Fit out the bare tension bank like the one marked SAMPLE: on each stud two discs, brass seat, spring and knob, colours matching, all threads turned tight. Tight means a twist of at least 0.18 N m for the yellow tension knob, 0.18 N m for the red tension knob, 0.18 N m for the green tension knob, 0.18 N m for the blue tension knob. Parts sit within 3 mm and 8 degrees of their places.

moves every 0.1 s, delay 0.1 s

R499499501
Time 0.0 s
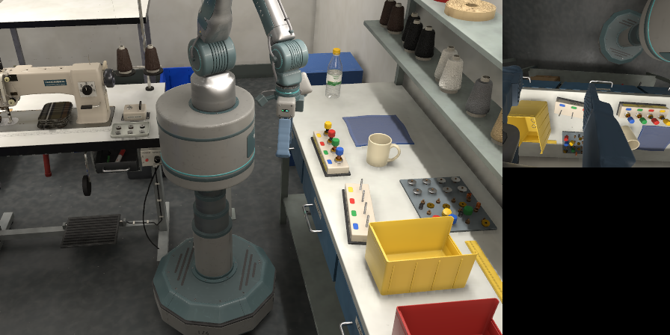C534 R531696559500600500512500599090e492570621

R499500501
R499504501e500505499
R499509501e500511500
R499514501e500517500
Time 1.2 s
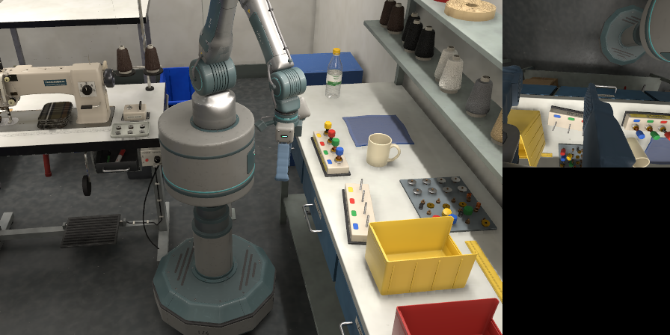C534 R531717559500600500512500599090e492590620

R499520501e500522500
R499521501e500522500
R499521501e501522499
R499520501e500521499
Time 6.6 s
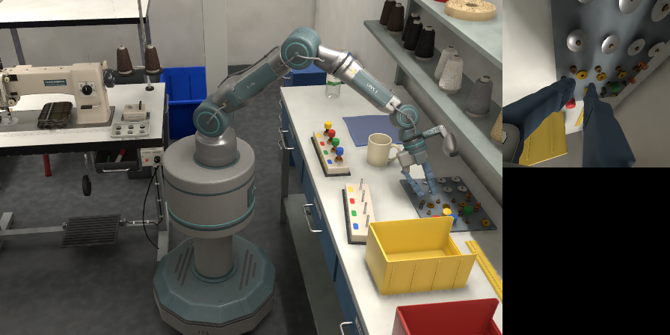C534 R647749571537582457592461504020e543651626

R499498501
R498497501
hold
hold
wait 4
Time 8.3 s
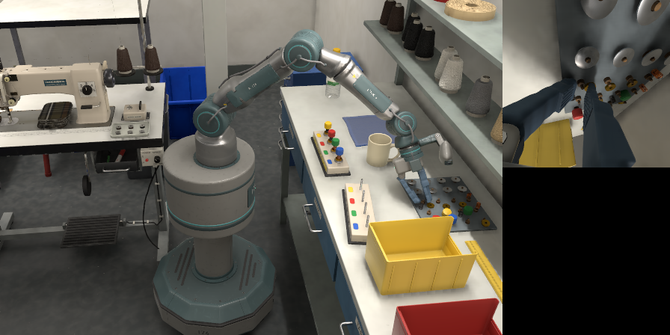C534 R644757572535583455592461499010e545653626

R498501500
R499500500
hold
hold
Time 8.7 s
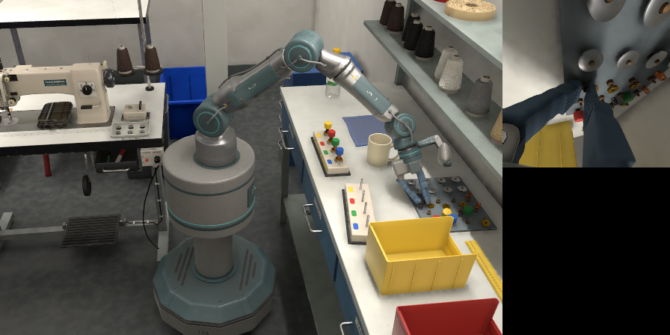C534 R644758572535583456592461499010e545653626

hold
R497498501
R494498500
R489499500
R483499499
R477499499
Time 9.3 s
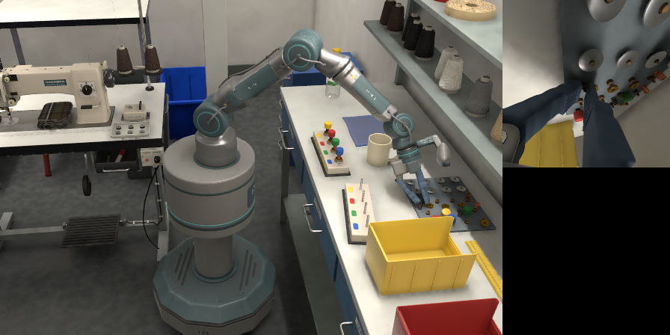C534 R642758572535582456592461499010e543651626

R473499498
R470499499
R469499498
R469499498
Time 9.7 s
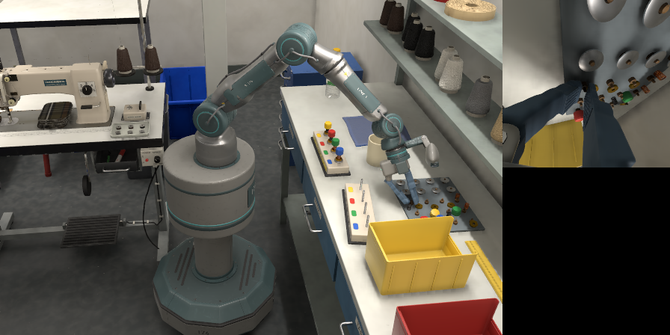C534 R631758571535582456592460499010e537645626

R471499498
R475499499
R480499499
R486499500
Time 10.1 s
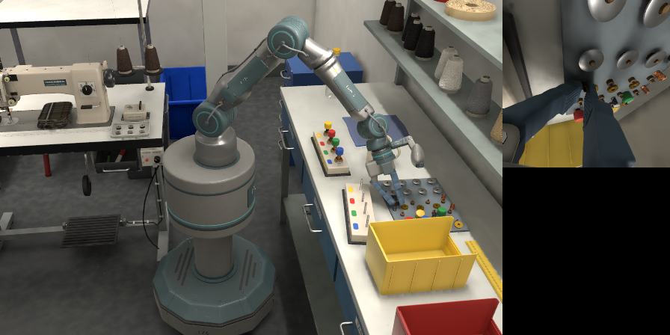C534 R621758570535582456592460499010e531641626

R490499500500500500511
R494498500
R497496501
R499498502
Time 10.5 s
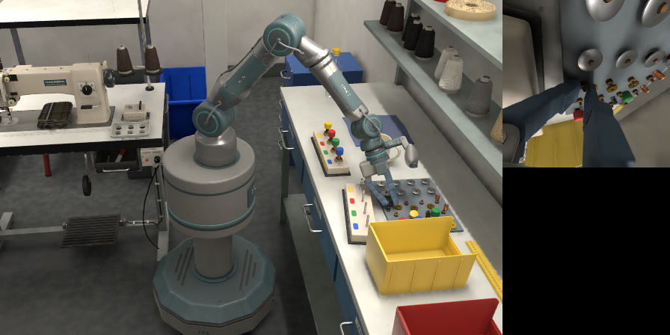C534 R618757570535582456592460499020e530640626

R502498501
R502497501
hold
hold
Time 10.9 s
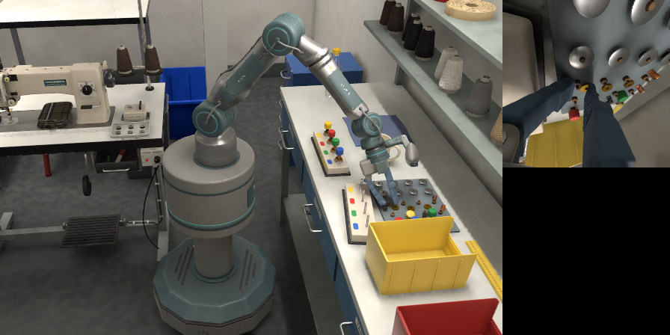C534 R618756570535583456592461499021e530640626

hold
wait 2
R500494501
R500489501
R499485501
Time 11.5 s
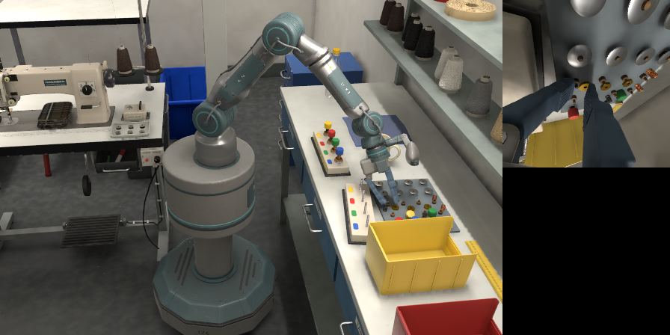C534 R618755570535583456592461499021e529639627

R499485502501498501500
R499487503502496502500
R499491505503493502500
R499494507503491502500
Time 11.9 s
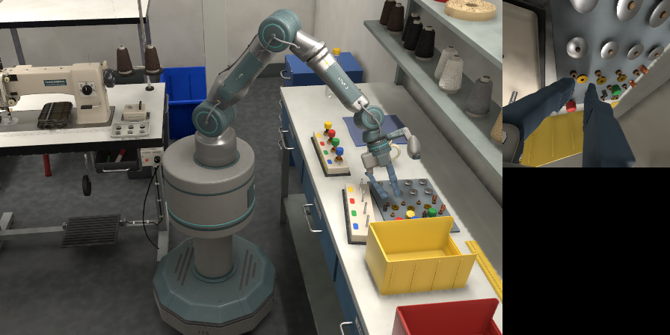C534 R618750571536584460593462503021e526637627

R499495507504489503500
R499497508505488503500
R499498509505487504504
R499498510505486505500
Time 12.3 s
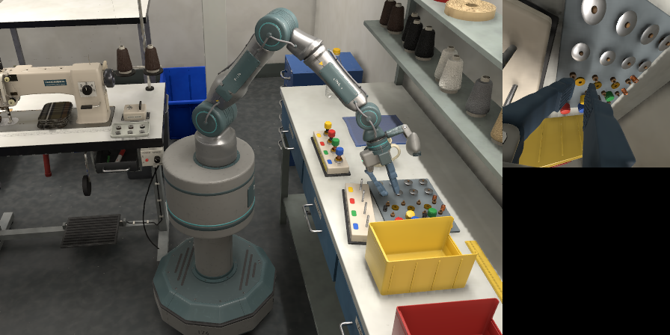C534 R618749574537588471593466517021e524636626

R499498511505484505508
R498500512506481506500
R498500515507478508500
R498500517507475510500
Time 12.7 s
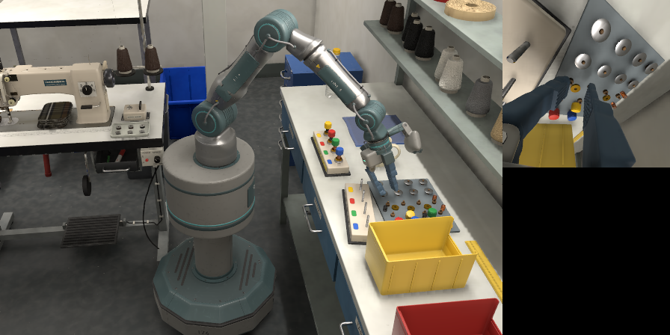C534 R618749578534593488588472538029e524637623

R497500517507473511506
R496502517506474512500
R496503516505476512500
R496503513503480510500
